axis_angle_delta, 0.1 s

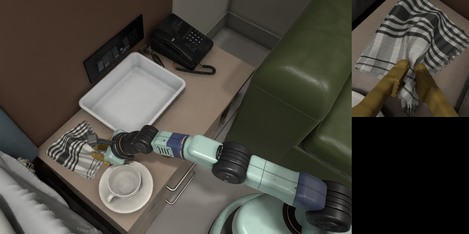R 442 420 31, 40 55 -74, 81 -59 0, 5. Camera 64 370 811, 45 -23 -86, -39 -92 4

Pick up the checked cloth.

position: -0.6 -0.8 4.6; rotation: -0.04 0.01 1.00 0.5; gripper: 0.0
